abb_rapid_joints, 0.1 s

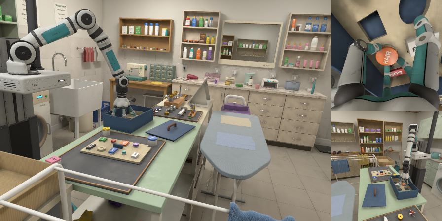R joints -48 52 101 -1 27 132, 408 392 35, 0 0 -100, 11 -99 0, 51, tips 0 -33 146, 90 -29 145, 20 27 147, -19 27 146, -96 -31 142. Torso joints 835. Base. Camera 1086 -906 519, -27 92 -27, 95 30 7
MoveAbsJ [-48.4,51.8,101.0,-0.5,27.0,132.5], vmax, fine, tool0;
g_MoveTo 50.9;
Set_thumb [0.0,-33.0,146.4];
Set_index [89.5,-29.3,145.0];
Set_middle [20.3,27.2,146.9];
Set_ring [-19.1,27.5,146.3];
Set_little [-96.3,-31.3,142.2];
Set_torso [835.2];
Set_base [0.0,0.0,0.0];

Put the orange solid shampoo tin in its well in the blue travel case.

g_MoveTo 55.3;
Set_thumb [0.0,-35.5,146.7];
Set_middle [22.0,28.5,147.1];
Set_ring [-20.9,29.6,146.4];
Set_little [-96.0,-31.2,142.4];
